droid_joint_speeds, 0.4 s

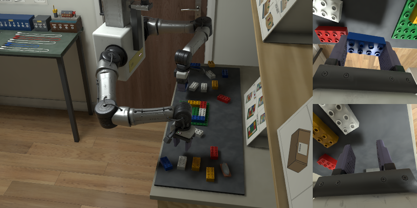R joints 69 69 -62 85 82 -98 -64, 514 -525 66, -1 1 -100, -98 21 1, 44. L joints 96 7 -95 108 -86 84 -77, 387 -72 71, 0 1 -100, 4 -100 -1, 62. Torso joints 383. Base. Camera 829 -1657 1119, -29 76 -58, 94 33 -3

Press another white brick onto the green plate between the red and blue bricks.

[0.06, -0.05, -0.03, -0.51, -0.07, 0.06, -1.18, 0.53, -0.03, -0.56, -0.01, -0.81, 0.05, 0.01, 0.00, 0.43, 0.002, 0.000, 0.000, 0.000]
